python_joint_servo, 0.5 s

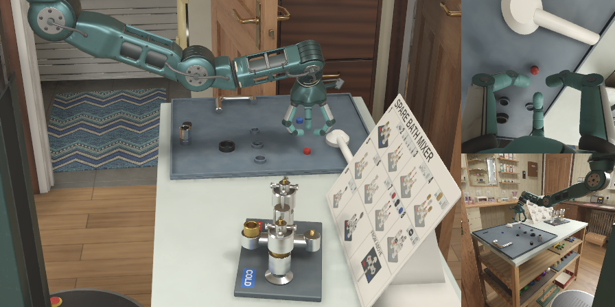R joints -2 60 42 37 -94 101, 670 80 67, 4 -5 -100, -8 -100 5, 29, tips 0 -23 136, 20 11 136, -19 11 137. Torso joints 606. Base. Camera 468 -1632 956, 0 88 -48, 100 -1 -1
arm.servo_j([-0.035, 1.043, 0.741, 0.645, -1.637, 1.765])
arm.gripper.move(0.029)
arm.move_thumb(0.000, -0.023, 0.136)
arm.move_index(0.020, 0.011, 0.136)
arm.move_middle(-0.019, 0.011, 0.137)
torso.move(0.606)
base.move(0.000, 0.000, 0.000)

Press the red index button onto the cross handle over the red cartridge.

arm.servo_j([-0.025, 1.024, 0.690, 0.677, -1.556, 1.816])
arm.gripper.move(0.028)
arm.move_index(0.020, 0.011, 0.137)
